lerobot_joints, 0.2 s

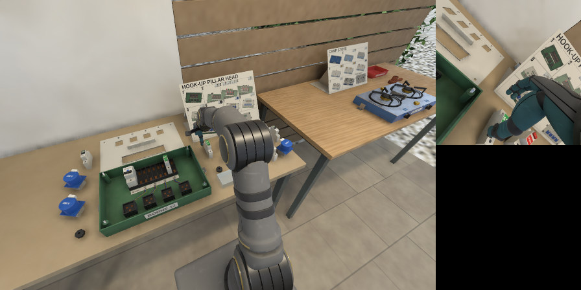R joints 12 30 4 90 3 23 -7, 606 -62 119, 0 0 -100, 100 -8 0, 64, tips 13 1 104, 18 77 106, 3 78 105. Torso joints 524. Base. Camera 14 124 679, 64 -30 -70, -43 -90 0
{"j1.pos": 11.6, "j2.pos": 30.0, "j3.pos": 3.6, "j4.pos": 90.4, "j5.pos": 3.0, "j6.pos": 22.9, "j7.pos": -6.9, "grip.pos": 80, "thumb_x.pos": 12.6, "thumb_y.pos": 0.6, "thumb_z.pos": 104.3, "index_x.pos": 17.6, "index_y.pos": 77.5, "index_z.pos": 105.6, "middle_x.pos": 3.3, "middle_y.pos": 77.8, "middle_z.pos": 105.1, "t1.pos": 524.0, "forward.pos": 0.0, "left.pos": 0.0, "turn_left.pos": 0.0}

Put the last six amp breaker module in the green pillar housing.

{"j1.pos": 17.6, "j2.pos": 33.5, "j3.pos": 5.8, "j4.pos": 88.3, "j5.pos": 4.9, "j6.pos": 21.6, "j7.pos": -12.3, "grip.pos": 80, "thumb_x.pos": 12.2, "thumb_y.pos": 1.0, "thumb_z.pos": 104.3, "index_x.pos": 17.5, "index_y.pos": 77.4, "index_z.pos": 105.6, "middle_x.pos": 3.3, "middle_y.pos": 78.0, "middle_z.pos": 105.1, "t1.pos": 524.0, "forward.pos": 0.0, "left.pos": 0.0, "turn_left.pos": 0.0}
